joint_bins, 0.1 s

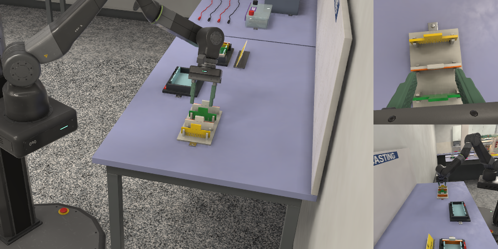R joints -57 59 63 -23 75 -49, 501 410 102, 19 -41 -89, -91 -42 0, 57. Torso joints 515. Base. Camera 1400 -850 945, -52 68 -52, 78 62 4

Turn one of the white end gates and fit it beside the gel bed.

129 130 130 127 123 129 131 128 128 128 128
